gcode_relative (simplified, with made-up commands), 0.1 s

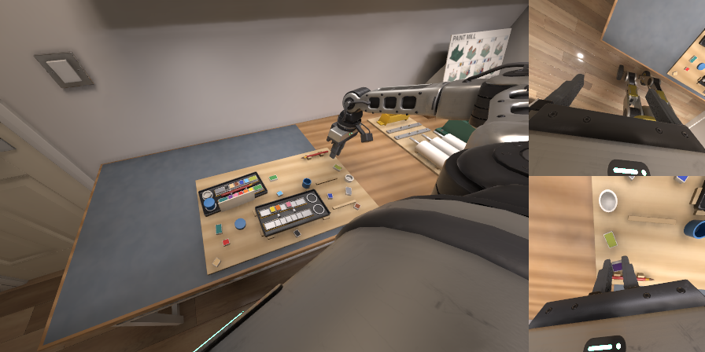R 363 -548 75, 0 0 -100, -4 100 0, 18. L 300 300 321, 0 0 -100, 0 -100 0, 110. Base. Head -34 50. Camera 104 -43 535, 53 -36 -77, -56 -83 0

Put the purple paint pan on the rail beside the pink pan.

T1 G91 G1 X-4.7 Y17.1 Z-0.1 A-0.2 B-0.2 C3.9 S0.0
